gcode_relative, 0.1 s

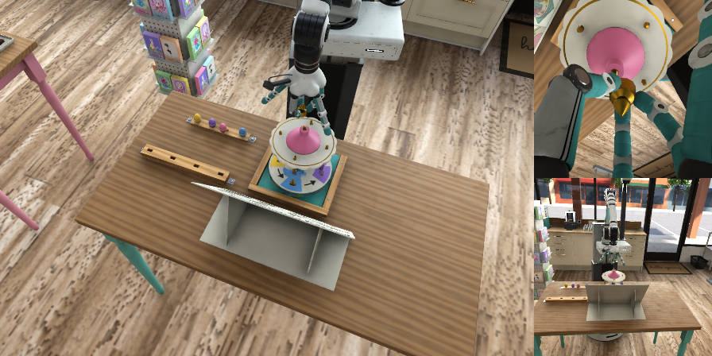R 448 -75 294, 0 -1 -100, -89 45 0, 21, tips 0 -17 146, 100 -33 140, 11 15 145, -12 15 147, -99 -33 140. Base. Camera 1189 -73 1061, -55 -7 -83, -13 99 -1

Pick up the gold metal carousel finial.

G91 G1 X1.4 Y4.2 Z-6.5 A0.0 B0.0 C0.4 S6.3
